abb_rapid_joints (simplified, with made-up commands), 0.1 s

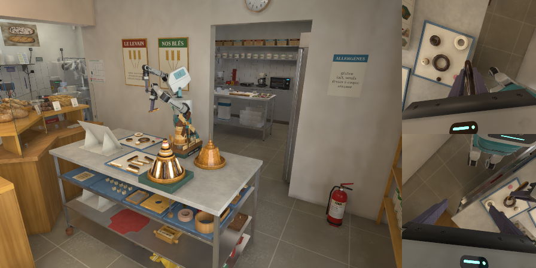R joints 158 10 -136 57 -24 111 -149, 416 -143 467, 0 0 -100, 0 100 0, 128. L joints 127 34 -88 108 -62 95 56, 382 101 297, 16 -7 -98, -35 -94 1, 24. Torso joints 375. Base. Camera 475 2727 891, -22 -92 -32, -97 23 1
T_ROB_R: MoveAbsJ [157.9,9.7,-135.9,57.2,-23.6,111.2,-148.6], v10, fine, tool0;
T_ROB_R: g_MoveTo 128.0;
T_ROB_L: MoveAbsJ [127.2,34.3,-88.2,107.8,-61.7,95.3,56.3], v10, fine, tool0;
T_ROB_L: g_MoveTo 24.1;
Set_torso [375.4];
Set_base [0.0,0.0,0.0];

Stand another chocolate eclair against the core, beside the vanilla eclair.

T_ROB_R: MoveAbsJ [157.9,10.0,-135.9,57.3,-23.8,111.1,-148.8], v50, fine, tool0;
T_ROB_L: MoveAbsJ [127.1,33.8,-88.4,107.4,-61.8,95.4,56.2], v80, fine, tool0;
T_ROB_L: g_MoveTo 20.7;
Set_base [-2.5,-0.8,0.9];
